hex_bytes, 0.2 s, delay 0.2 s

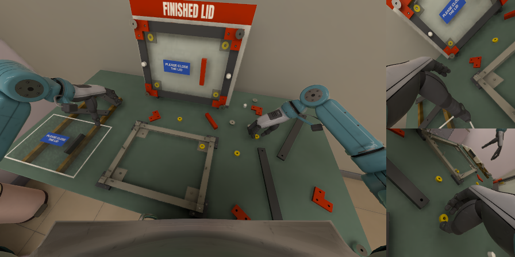R 284 475 301, 0 100 0, -100 0 -2, 28, tips 15 25 125, 24 68 126, 6 68 125. L -319 360 331, 0 100 0, -30 0 -95, 96, tips 15 12 123, 21 -106 124, 4 -106 125. Base. Head 0 55. Camera 501, 0 82 57, 100 0 0

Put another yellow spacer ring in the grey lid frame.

7FF800822800800800CB47FE8498008007B38008007CC800800800800800800800000800800800800800800800800800800800800800800
